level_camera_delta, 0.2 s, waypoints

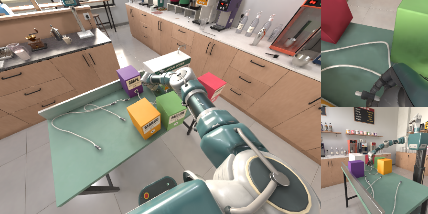R 26 615 610, 19 74 65, 58 45 -68, 3, tips 15 34 124, 16 59 125, 7 45 62, -10 43 56, -22 42 51. Base. Camera 686, 0 80 61, 100 0 0

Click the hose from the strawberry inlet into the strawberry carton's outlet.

R550492518500490501497t504515495i502486495m500500500r500500500l500500500 B500500500
